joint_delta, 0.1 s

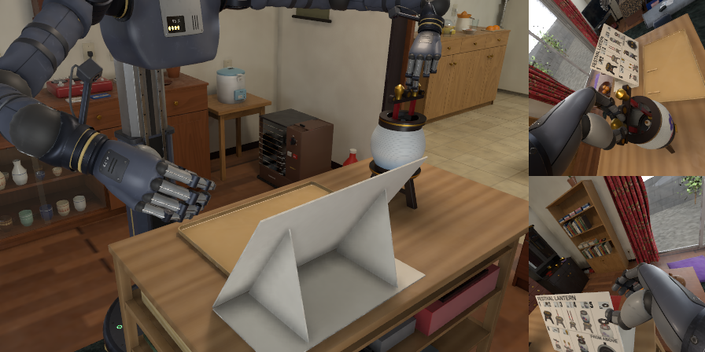R joints 37 52 -21 66 -71 52 -171, 655 -381 326, 18 86 -48, 98 -20 1, 34, tips 15 23 125, 21 71 125, 4 71 125, -12 72 122, -28 74 109. L joints 82 63 -83 68 121 -74 -70, 569 403 321, 0 0 -100, -36 93 0, 12, tips 16 -33 124, 23 -55 124, 7 -63 125, -10 -42 56, -22 -42 51. Torso joints 837. Base. Camera 1157 -757 618, -64 65 -41, 71 70 1

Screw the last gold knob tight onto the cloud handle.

R501499500497500501499501t500500500i500500500m500499500r500500500l500500500 L501438513401507382351488t498478491i498508497m499514494r500498499l500500500 B500500500
